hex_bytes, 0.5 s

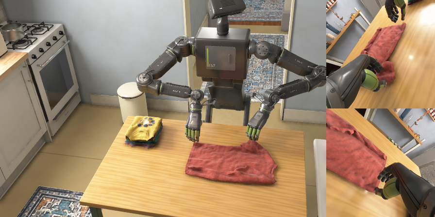R 66 1285 1583, 0 100 0, -28 0 -96, 26, tips 15 26 125, 21 67 126, 4 67 125, -12 68 122, -27 69 110. L 356 1282 1567, 0 100 1, 77 -1 64, 30, tips 15 -24 125, 21 -69 125, 4 -69 125, -13 -70 121, -27 -72 109. Base. Camera 1352, -5 56 82, 100 9 0

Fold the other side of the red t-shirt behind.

8017E399B800800800BA88008008008008008008008008008008008008008008008188199BC7FB7FD8B0AFE800800800800800800800800800800800800800800800800800800
